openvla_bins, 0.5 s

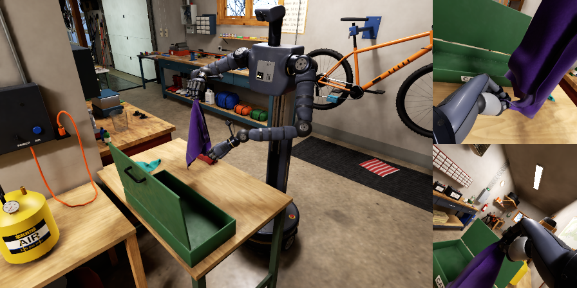R -100 -236 1336, -14 97 -22, -20 -25 -95, 0, tips 17 47 121, 19 60 126, 4 55 125, -13 51 122, -27 54 109. L -41 50 1472, -58 31 76, 62 -44 65, 0, tips 15 -41 125, 21 -51 126, 3 -48 125, -13 -47 122, -28 -49 110. Base. Camera 926, -2 -89 -46

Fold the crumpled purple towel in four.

142 149 136 136 149 135 0 128 128 128 128 128 128 128 128 128 128 128 128 128 128 128 163 123 86 95 148 121 0 128 128 128 128 128 128 128 128 128 128 128 128 128 128 128 128 128 128
